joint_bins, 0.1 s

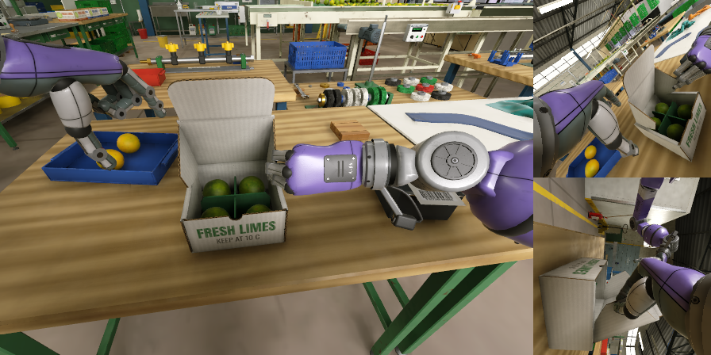R joints 99 67 -65 126 120 -20 -101, 512 -64 133, 77 48 -42, -41 87 26, 0, tips 15 31 124, 17 47 124, 6 45 63, -10 42 56. L joints 121 60 -55 126 76 -68 31, 517 123 215, 28 -16 -95, -77 55 -32, 57, tips 16 2 124, 15 -96 126, 7 -43 74, -10 -40 66. Torso joints 266. Base. Head -8 38. Camera 213 -12 360, 78 -11 -62, -14 -99 0

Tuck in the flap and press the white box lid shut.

128 128 129 128 129 127 127 0 127 128 128 128 127 128 128 128 128 128 129 128 139 112 125 106 138 106 133 152 128 128 128 128 128 128 128 128 128 128 128 128 128 128 128 128 128 128
